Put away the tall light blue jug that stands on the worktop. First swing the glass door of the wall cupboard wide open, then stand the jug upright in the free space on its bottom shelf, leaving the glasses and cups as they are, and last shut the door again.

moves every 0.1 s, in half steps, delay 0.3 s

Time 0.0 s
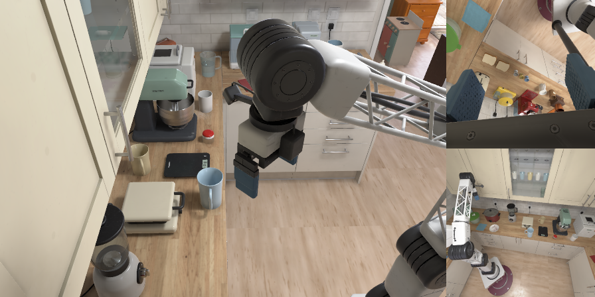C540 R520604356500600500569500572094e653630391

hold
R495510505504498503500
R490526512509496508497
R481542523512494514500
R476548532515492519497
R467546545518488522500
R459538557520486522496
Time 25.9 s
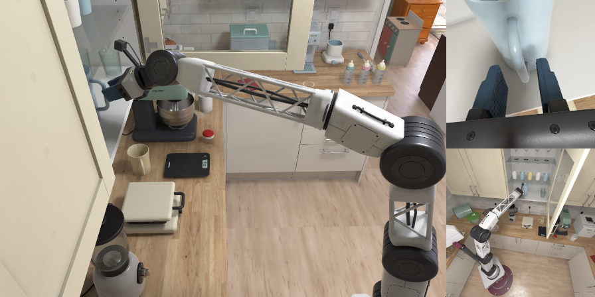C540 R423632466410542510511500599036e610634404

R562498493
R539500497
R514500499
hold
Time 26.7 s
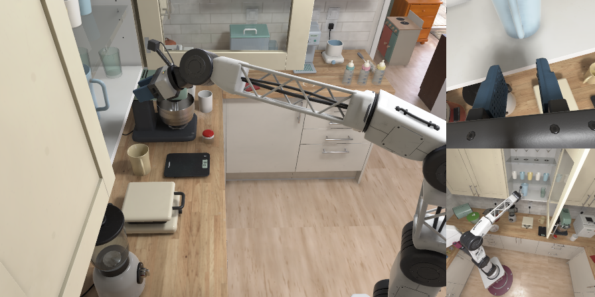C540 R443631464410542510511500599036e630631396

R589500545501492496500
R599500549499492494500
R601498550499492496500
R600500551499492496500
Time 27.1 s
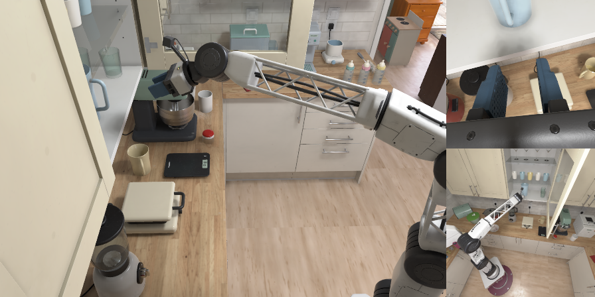C540 R455631470410543507508500600036e636630395

R600500551501492496500
R600502551501492496500
R603502550501492496500
R600502551499492496500
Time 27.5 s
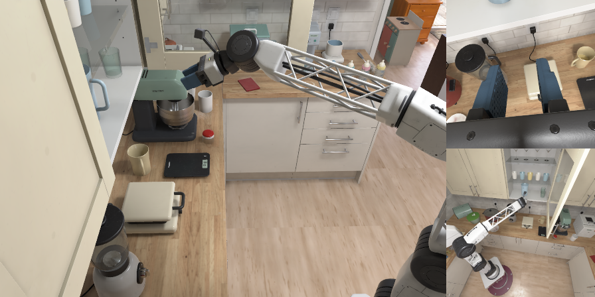C540 R476631481411546502502500600036e645630390

R600500551499492496500
R600502553501492494500
R600502551501492496500
R598502551501492496500
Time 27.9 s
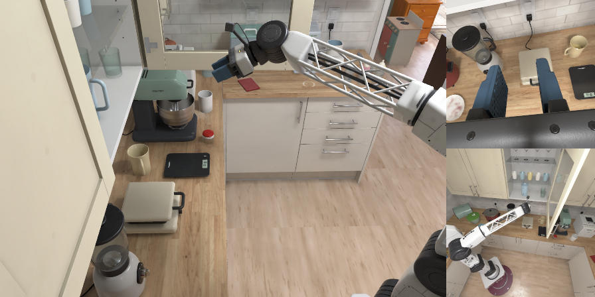C540 R497631491412548496496500600036e651630385

R598502553501492496500
R599502555501492496500
R600504553499492496500
R600502551499492496500
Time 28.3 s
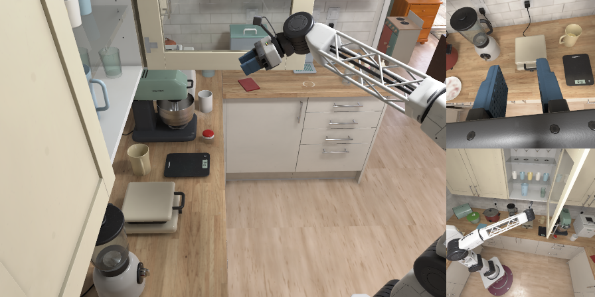C540 R519631502414550491490500599036e652630381

R603502550501492496500
R603504548501492496500
R604504544501492496500
R604502544501494496500
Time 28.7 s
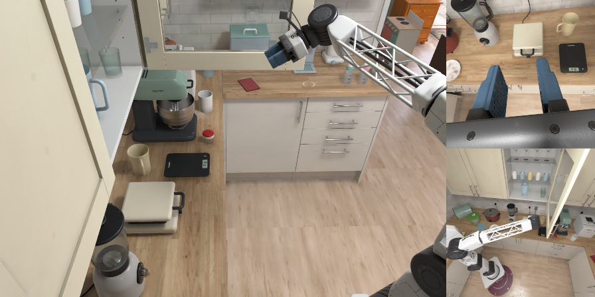C540 R540631513416552486484500599036e651630381

R603502546501494496500
R603504550501492496500
R599504555498492498500
R592504564498492498500
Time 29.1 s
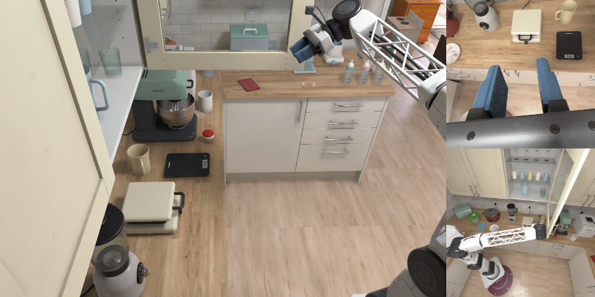C540 R562631522417553482479499598036e649630382

R584506573501492496500
R568506584501492496500
R550506591500490498500
R526506599500490498500
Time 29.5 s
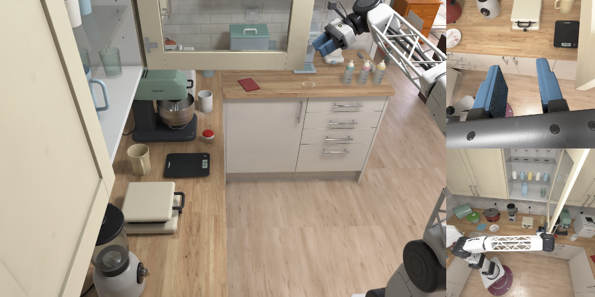C540 R583632534419555478473500596036e646630390

R503504602500492498500
R479504600500492498500
R462502595500490498500
R453500577500486498500
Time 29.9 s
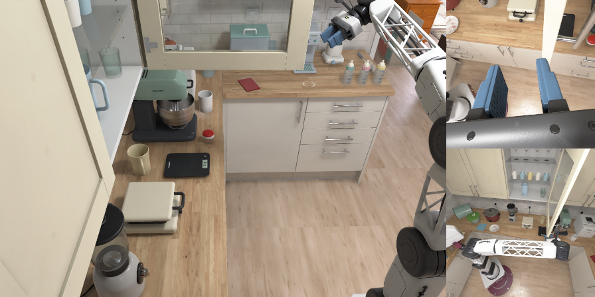C540 R592633553422556473467500594036e645631410

R448500559500482500500
R451498533500480500500
R459502515500478500500
R463500493500482500500
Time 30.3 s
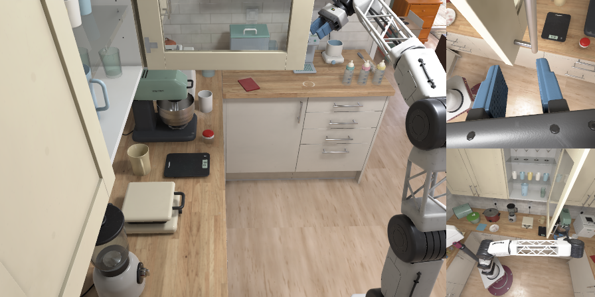C540 R584633571426558466458500591036e641636434

R464502485500488500500
R462498475500494500500
R458500474
R462498473
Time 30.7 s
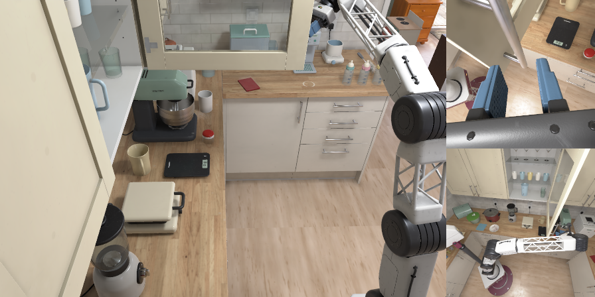C540 R576633573431558456446500584036e637640445

R468500478
R480500486
hold
hold
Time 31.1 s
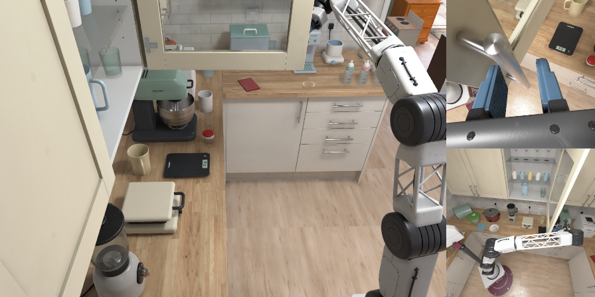C540 R567633567432558455445500583036e635639442

R500500500500500502472
hold
hold
hold
hold
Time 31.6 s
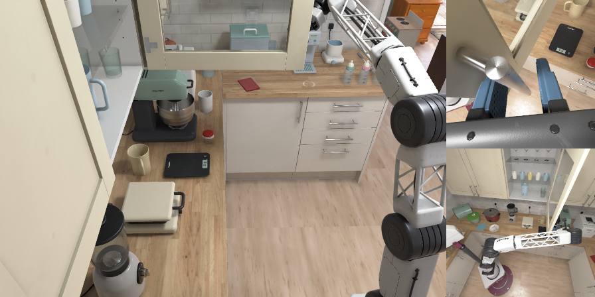C540 R566633566432557455445500583036e634638440

hold
hold
hold
R500500500500500500496
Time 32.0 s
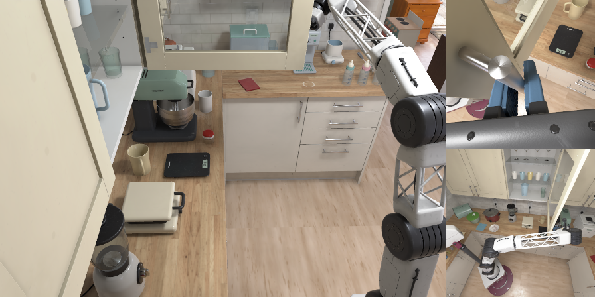C540 R566633566432557455445500583012e635638440

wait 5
R502500480500498500500
R502500456500496500500
R501500429
R499500410500494498500
R493500395
R488500390500494500500
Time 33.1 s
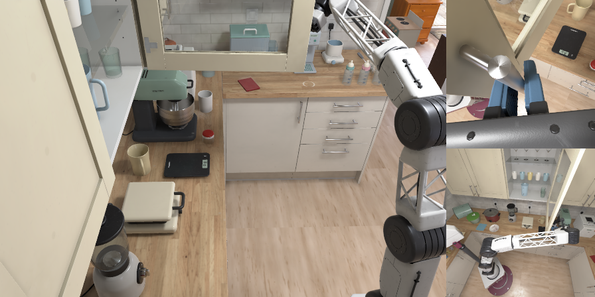C540 R566633560432557454444500583012e635637436

R485500387
R481500386
R474500387
R470500390500500500500
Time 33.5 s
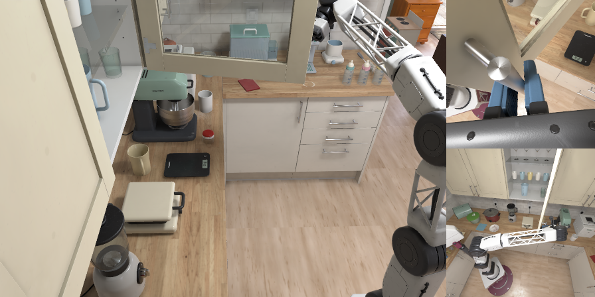C540 R564633538434557452441500581012e639633417

R465498394500504500500
R461498393500506500500
R457498394500506500500
R452498397500508498500
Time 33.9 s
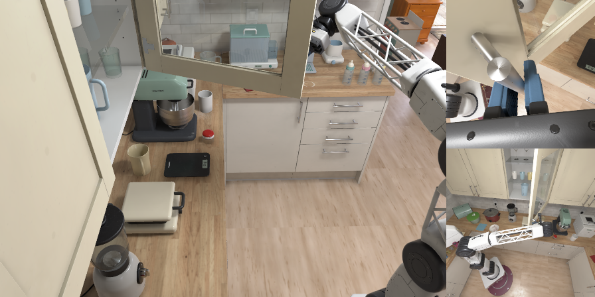C540 R559633515433557452442500581012e644630396

R448498401500508498500
R443498402500510500500
R439498405500512500500
R436498409500514500500
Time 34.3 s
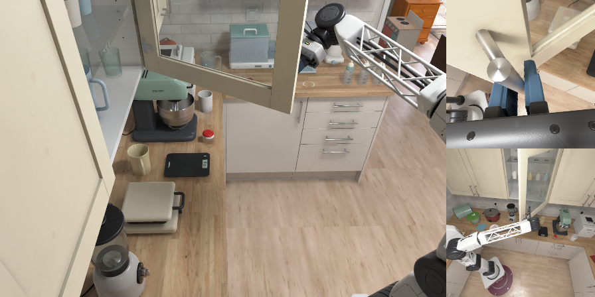C540 R549633493431557457447500585012e652631378

R431498412500514502500
R428498415500516502500
R424498418500516500500
R421498422500518500500
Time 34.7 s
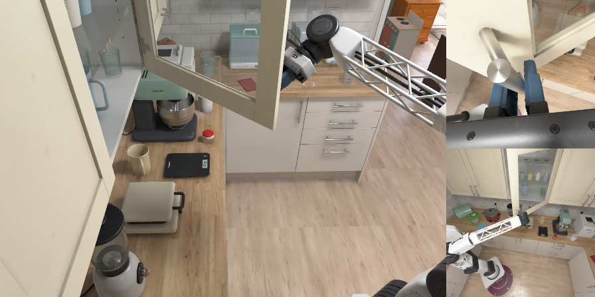C540 R536633473427558464456500590012e662633367

R418498426500518502500
R414498429500518502500
R411498432500520502500
R408498436500520500500
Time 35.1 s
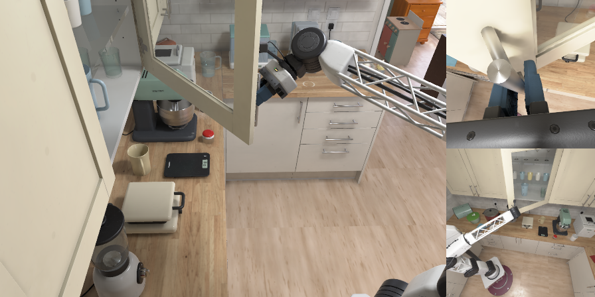C540 R519633456423558474468500595012e671634366

R406498439500520500500
R403498443500520502500
R400498447500520502500
R397498452500522502500
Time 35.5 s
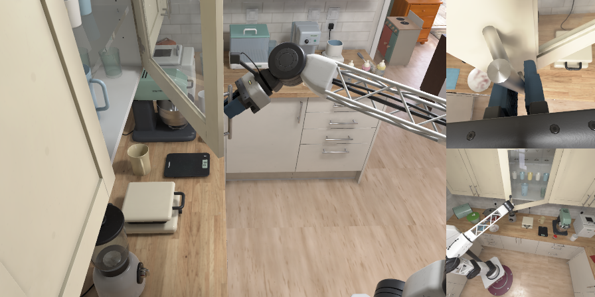C540 R500633442420558485482500598012e674634372

R394498456500522502500
R394498460500520502500
R391498465500520502500
R392498469500520500500
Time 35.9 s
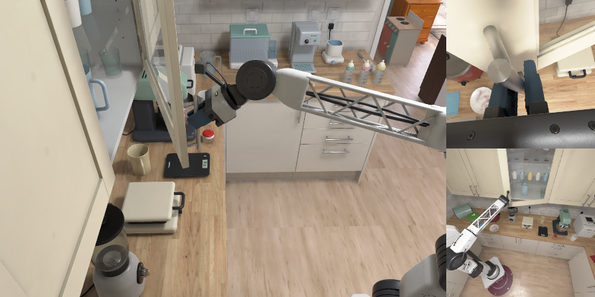C540 R479633431418558498498500600012e667632382

R401500475500518500500
R410500481500516500500
R423500486500514502500
R437500488500510502500
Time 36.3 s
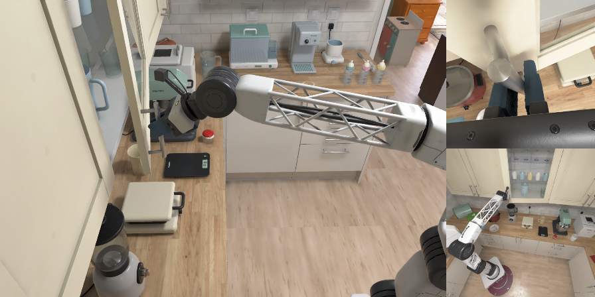C540 R456633425419558510513500599012e651631388

R453500491500506502500
R467500494500504502500
R483500495
hold
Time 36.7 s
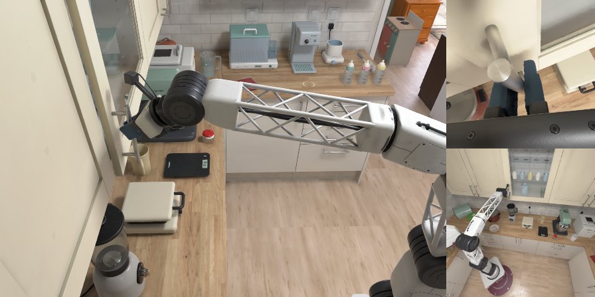C540 R441633422420558518522500598012e635631391

R499500496500500500500
hold
hold
R500500500
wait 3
R500500500
hold
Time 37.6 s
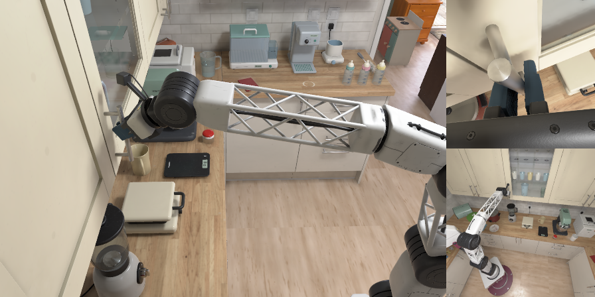C540 R438633422420558519523500597012e631631391

hold
hold
R500500500500500500528
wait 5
R500500500500500500507
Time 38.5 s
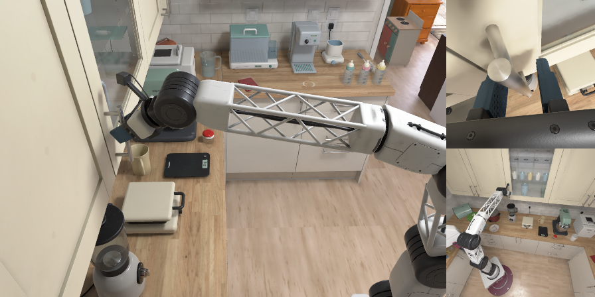C540 R438633422420558519523500597040e631631391

R511500496
R530500489500500500512
R552498485
R568498482500500500513
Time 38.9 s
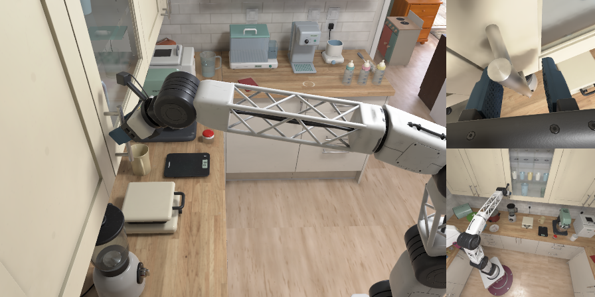C540 R439633422420558519523500597047e631631391

R581498481
R587498480500500500510
R585500479
R577500482500500500507
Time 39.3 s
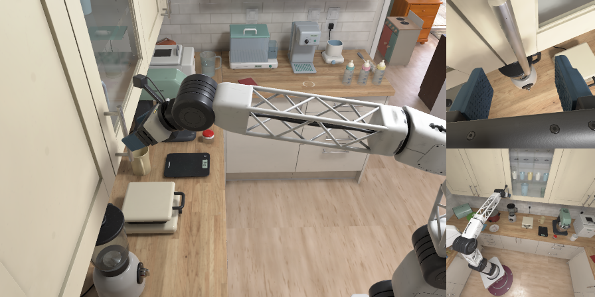C540 R450633419420557519523500597072e641631390

R566500484
R558500486500500498505
R547500489
R536500491
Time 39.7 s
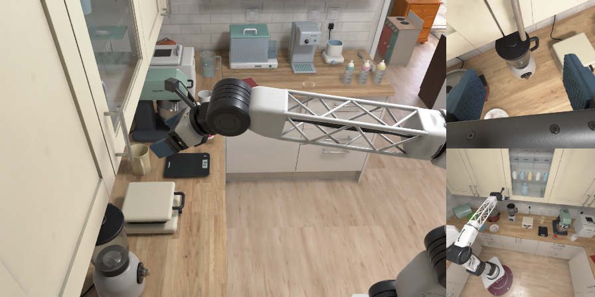C540 R467633415420557519523500597089e659631388

R523500494
hold
hold
hold
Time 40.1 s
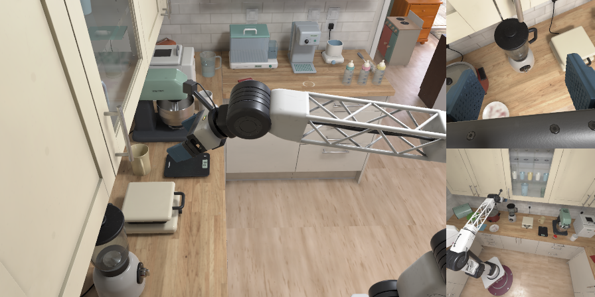C540 R476633412420557519523500597094e669632387

hold
hold
hold
hold
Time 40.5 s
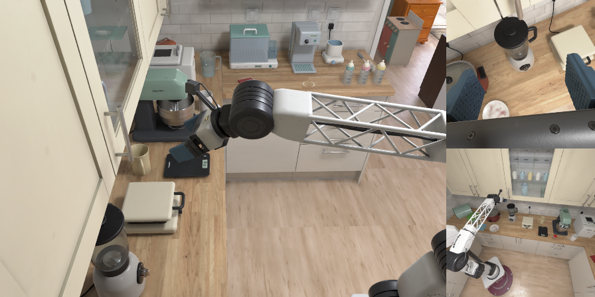C540 R477633412420558519523500597094e670632387

hold
hold
hold
hold
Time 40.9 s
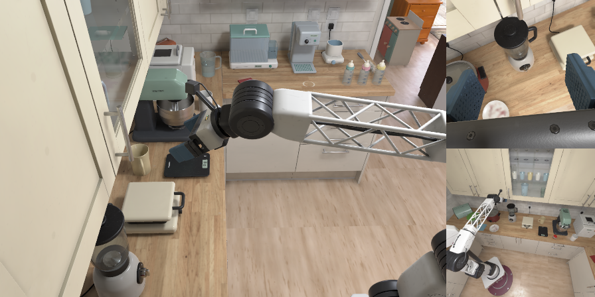C540 R477633412421558519523500597094e670632387

done
